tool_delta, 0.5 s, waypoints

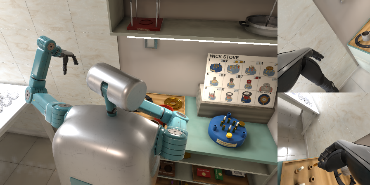R -135 835 825, -1 100 0, -55 0 84, 0, tips 15 39 124, 24 53 125, 6 52 125. L -425 583 988, 0 100 0, -32 0 -95, 96, tips 15 12 123, 21 -106 124, 4 -106 125. Base. Camera 940, -1 62 78, 100 2 0

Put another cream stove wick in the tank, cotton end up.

R434449434500500516500t500503499i499498499m500499500 L500500500 B500500500
